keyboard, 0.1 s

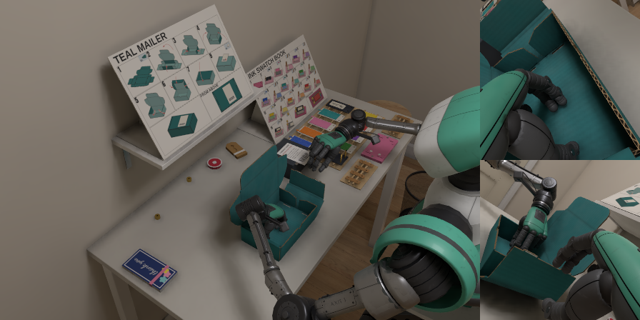R 245 997 1139, -48 79 -39, -61 -62 -50, 41, tips 15 20 124, 23 76 125, 6 76 124, -10 40 66, -21 39 59. L 90 1095 941, -1 100 1, -60 0 -80, 48, tips 15 -16 124, 23 -79 125, 6 -79 125, -10 -40 66, -21 -39 60. Base. Camera 1112, -1 64 76, 100 1 0

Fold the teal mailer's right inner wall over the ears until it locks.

R> d1 f5 w1 k1 e1 x5 thumb 0 8 -1 index 0 -4 0 middle 0 -4 0 little 0 -1 -1 L> x4
